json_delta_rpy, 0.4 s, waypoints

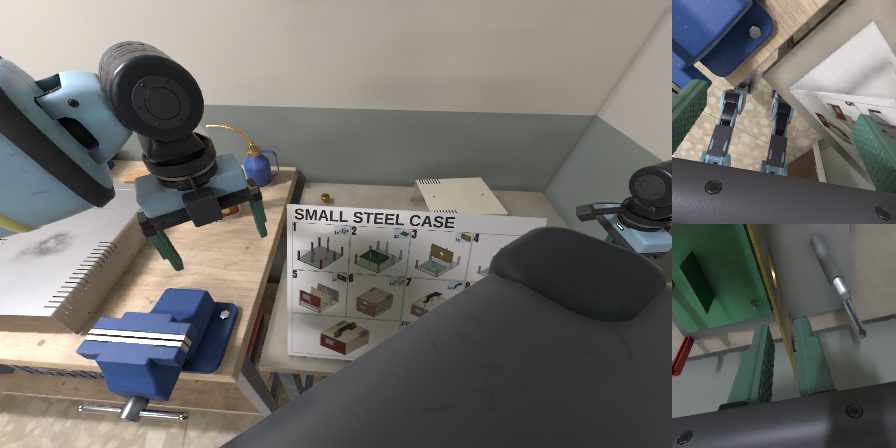R 135 -727 97, -11 -16 -98, 82 -58 0, 17. L 431 -31 267, 0 0 -100, 0 -100 0, 110. Base. Camera 123 -42 563, 61 -36 -70, -51 -86 0

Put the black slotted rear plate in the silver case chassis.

{"right": {"position": {"x": -0.2, "y": 0.5, "z": 30.6}, "rotation": {"roll": 0.0, "pitch": 0.1, "yaw": 0.0}}, "left": {"position": {"x": -0.1, "y": 0.2, "z": 0.3}}, "base": {"forward": -0.1, "left": 0.0, "turn_left": 0.0}}
